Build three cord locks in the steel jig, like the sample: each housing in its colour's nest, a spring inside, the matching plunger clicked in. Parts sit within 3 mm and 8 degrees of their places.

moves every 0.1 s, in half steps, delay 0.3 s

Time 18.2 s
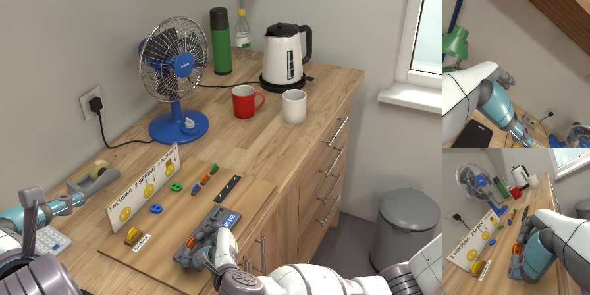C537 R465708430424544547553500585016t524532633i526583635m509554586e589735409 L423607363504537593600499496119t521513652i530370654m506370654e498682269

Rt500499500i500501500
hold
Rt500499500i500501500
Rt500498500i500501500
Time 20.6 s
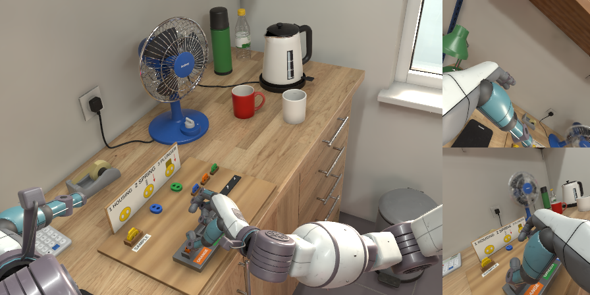C537 R465696438419554523502463593027t524525633i525591635m509554593e600732440 L423608363504537593600498496119t521513652i530370654m506370654e498682268

R485494557531446474500e546406639
R484496555531446474500e540392631
R484496555531446474500e535382622
R484498555531446474500
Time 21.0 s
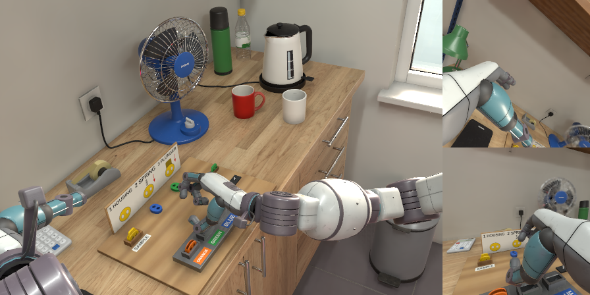C537 R463695448425566509463448577027t524525633i525591635m509554593e609719467 L423607363504537593600499496119t521513652i530370654m506370654e498682268

R484500555529446472500
R484500555529446472500
R483502553529446472500
R485504552528446474500
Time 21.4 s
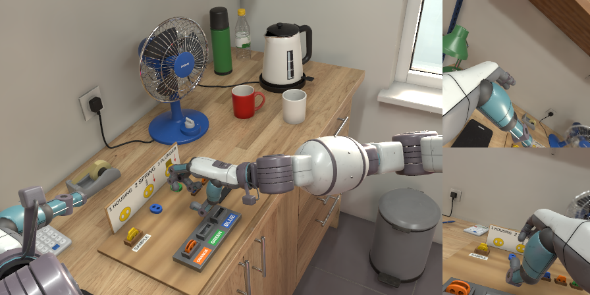C537 R460696458437578500430444544027t524525633i525591635m509554593e615697491 L423607363504537593600499496119t521513652i530370654m506370654e498682268

R483504551527448477500
R485502547526450485500
R488504540522454493500
R491506537520456497500e482426516
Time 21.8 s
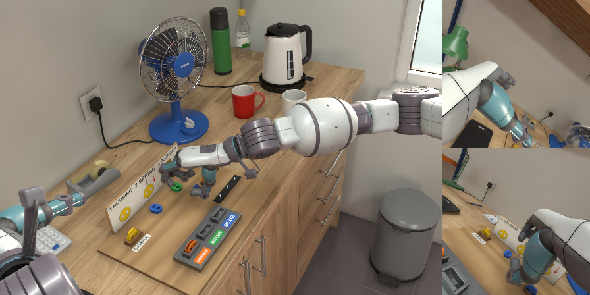C537 R458697468454589498411454504027t524525633i525591635m509554593e615673505 L423607363504537593600499496119t521513652i530370654m506370654e498682268

R491508537519460498500e480442510
R490506536519462498500
R492508532519462498500
R488510534522456499500e468536482
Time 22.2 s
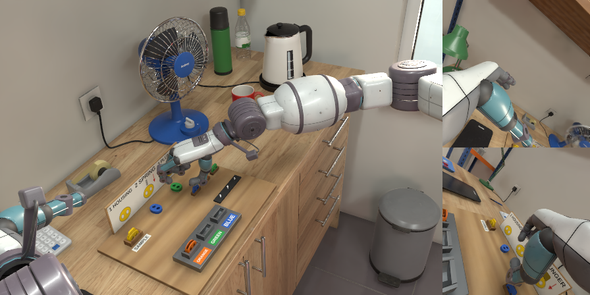C537 R456699476459591500413461469027t524525633i525591635m509554593e612656510 L423608363504537593600499496119t521513652i530370654m506370654e498682268

R490514540523450497500e459552473
R490518540526446498500e446544469
R488518544529444498500e437518470
R489520541530444497500e430500471
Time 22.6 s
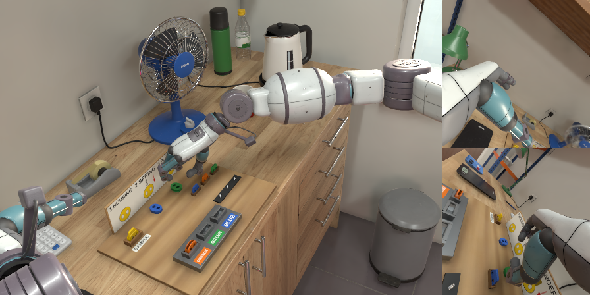C537 R454700483459591502426468441027t524525633i525591635m509554593e607654509 L423607363504537593600499496119t521513652i530370654m506370654e498682269

R490522540528448497500e428492472
R491522534526454498500
R492522529523460497500
R495524516518472497500
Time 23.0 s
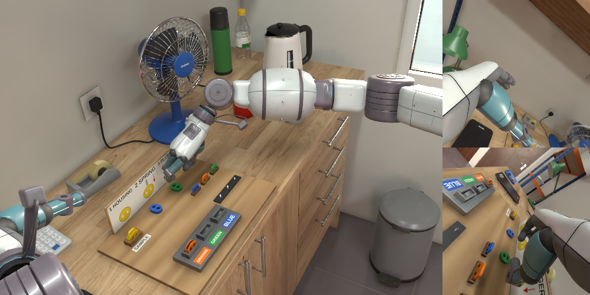C537 R453704492460591503454483413027t524525633i525591635m509554593e595660503 L423608363504538593600499496119t521513652i530370654m506370654e498682268

R499522508510484497500
R500518503506494498500
R501510502
hold
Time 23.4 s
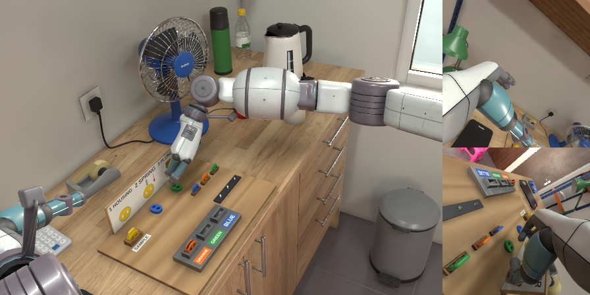C537 R451709497459591505476495403027t524525633i525591635m509554593e584659498 L423607363504537593600499496119t521513652i530370654m506370654e498682269

hold
hold
R500502500
R500506503
R500510503500498500500
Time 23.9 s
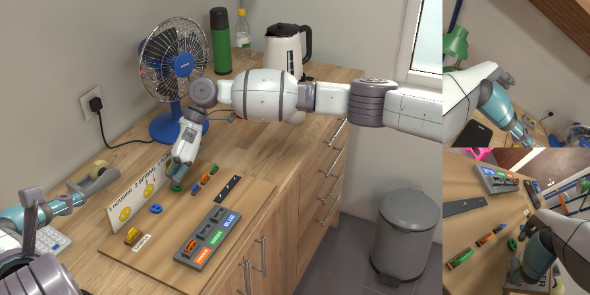C537 R452710497460591506478497403027t524525633i525591635m509554593e583659497 L423607363504537593600499496119t521513652i530370654m506370654e498682269

R498512504
R498512504
R500512503
R500510500
R500510500
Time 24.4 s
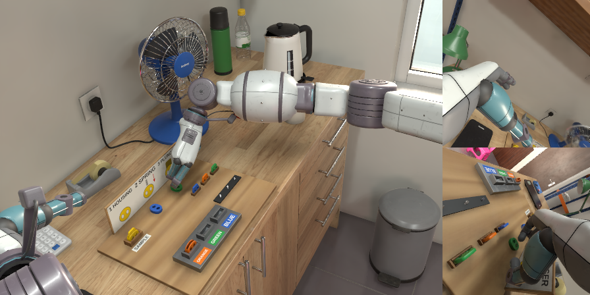C537 R451712497460591506479497402027t524525633i525591635m509554593e582660497 L423607363504537593600499496119t521513652i530370654m506370654e498682269

R500508500
R500510500
R500500500
hold
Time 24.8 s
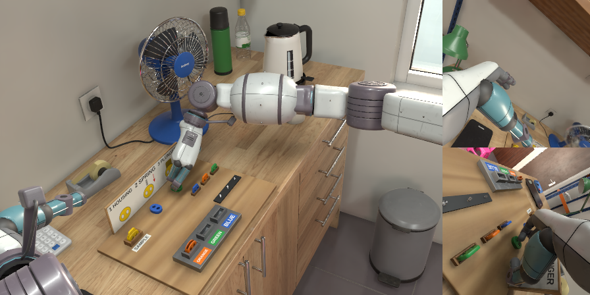C537 R451714498460591506479497402027t524525633i525591635m509554593e582661496 L423607363504537593600499496119t521513652i530370654m506370654e498682269

hold
hold
hold
hold
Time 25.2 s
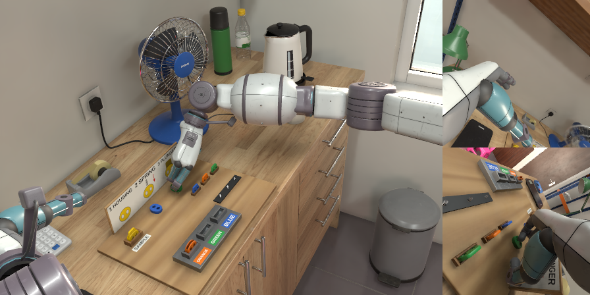C537 R451714498460591506479496402027t524525633i525591635m509554593e582661496 L423608363504537593600499496119t521513652i530370654m506370654e498682269

hold
R500500497
R504502489503500500500
R508502481
R514502472
R517502467
R518502461
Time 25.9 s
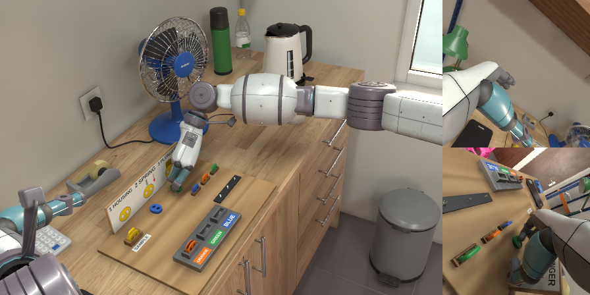C537 R452714497460591506479497402027t524525633i525591635m509554593e583661496 L423607363504537593600499496119t521513652i530370654m506370654e498682269

R518502458
R517502459
R516502465
R514502472
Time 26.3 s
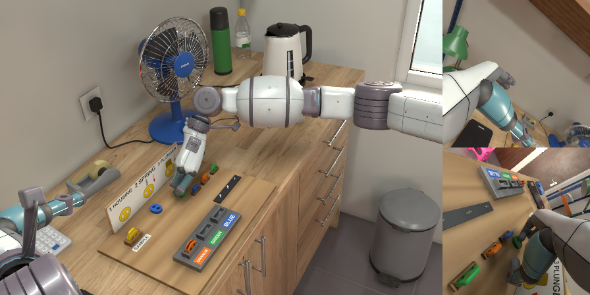C537 R455714491460591507478498402027t524525633i525591635m509554593e588662499 L423607363504537593600499496119t521513652i530370654m506370654e498682269

R509502483
Ri500501500
hold
hold
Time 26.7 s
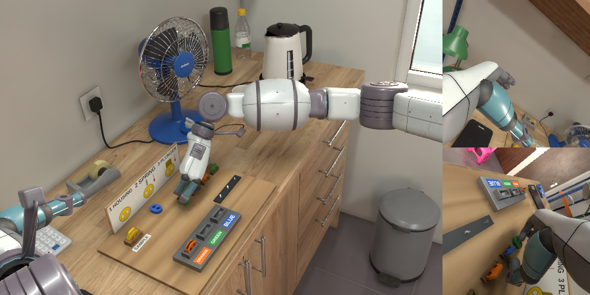C537 R458715483460591507478498402027t524525633i525591635m509554593e592663500 L423607363504537593600499496119t521513652i530370654m506370654e498682269

hold
hold
R500496500
R500492500
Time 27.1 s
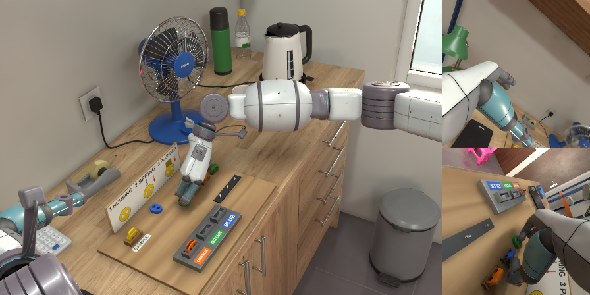C537 R458715482460591507479498402027t524525633i525591635m509554593e592664501 L423607363504537593600499496119t521513652i530370654m506370654e498682269

R498484501
R499480498500504500500
R499478498498518501500
R500480497497534500500
R500478497497546500500
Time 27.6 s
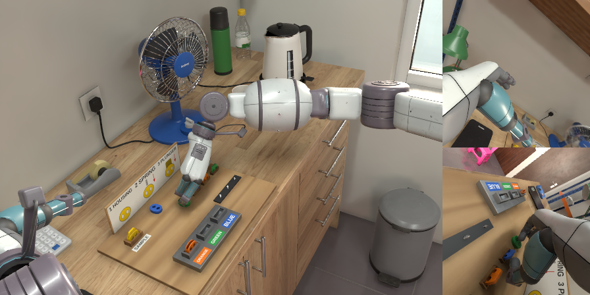C537 R458713482460591507479498402027t524525633i525592635m509554593e592663501 L423607363504537593600499496119t521513652i530370654m506370654e498682269

R499474496497552500500
R498472494497560500500e531468521
R498470494497564500500e525480516
R498468494497566500500e515498506
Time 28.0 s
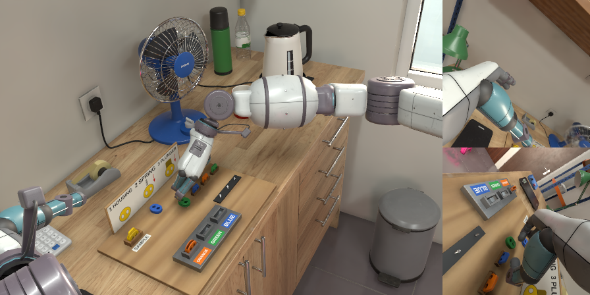C537 R458709482462592513460497409027t524525633i525592635m509554593e597661503 L423607363504537593600499496119t521513652i530370654m506370654e498682269

R500472493497568500500
R498470491497568500500i500499500
R501474489497570500500
R502494486499570498500
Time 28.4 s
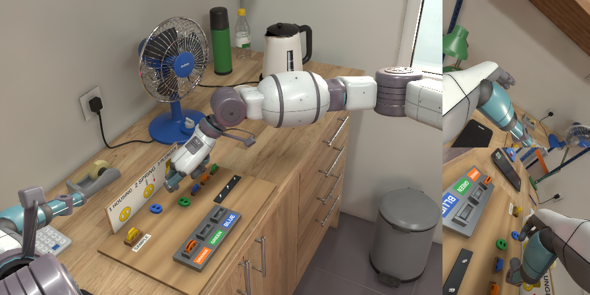C537 R458703482472592526425496434027t524525633i525592635m509554593e602658506 L423608363504537593600498496119t521513652i530370654m506370654e498682269

R503512488499572498500
R503528488499570498500
R501532492499570498500
R501534492500568497500e442524464
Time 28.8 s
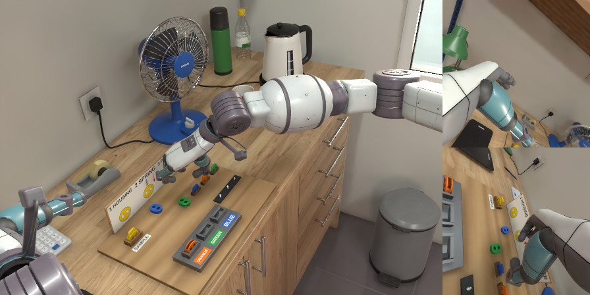C537 R459699480487593534403495476027t524525633i525591635m509554593e599659505 L423607363504537593600499496119t521513652i530370654m506370654e498682269

R500530493500564497500
R501524494500556497500
R502522496500548497500
R502524499500534497500
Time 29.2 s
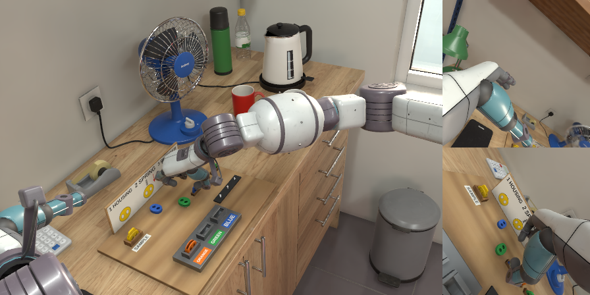C537 R460705478504594534403495523027t524525633i525591635m509554593e589665499 L423607363504537593600499496119t521513652i530370654m506370654e498682269

R502526499500520497500
hold
R502508499
hold
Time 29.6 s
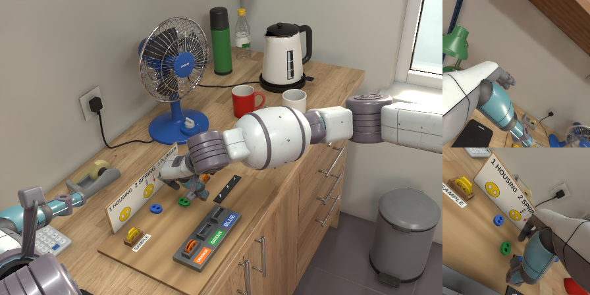C537 R461709477515594530415496553027t524525633i525591635m509554593e581669492 L423607363504537593600499496119t521513652i530370654m506370654e498682269

hold
hold
R498502501
R494504499
R492506499500498500500
